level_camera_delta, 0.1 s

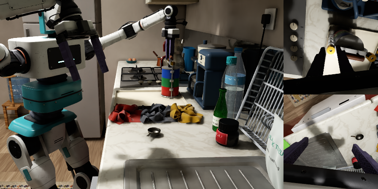R -162 176 820, 33 93 -19, 50 0 87, 128. L 162 232 1498, 0 100 0, 37 0 -93, 31. Base. Camera 446, 0 29 96, 100 0 0

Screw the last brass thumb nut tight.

R500500500 L501501500500500500507 B500500500
